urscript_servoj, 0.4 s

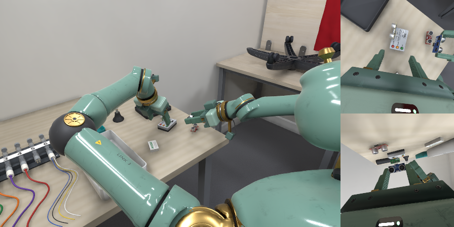R joints 129 2 -101 82 66 -29 -121, 671 210 73, 48 77 -42, -85 53 1, 44. L joints -23 124 54 90 -89 76 -26, 680 331 66, 36 -21 -91, -53 -85 -1, 68. Torso joints 60. Camera -53 278 514, 87 1 -50, -1 -100 -4
servoj([2.2466, 0.0365, -1.7584, 1.4311, 1.1503, -0.5041, -2.1103]) # right
rq_move(154) # right
servoj([-0.4064, 2.1728, 0.9510, 1.5781, -1.5507, 1.3329, -0.4508]) # left
rq_move(98) # left
set_torso([0.060])

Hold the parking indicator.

servoj([2.2452, 0.0356, -1.7582, 1.4303, 1.1493, -0.5044, -2.1082]) # right
rq_move(186) # right
servoj([-0.4308, 2.1822, 0.9506, 1.5723, -1.5474, 1.3051, -0.4396]) # left
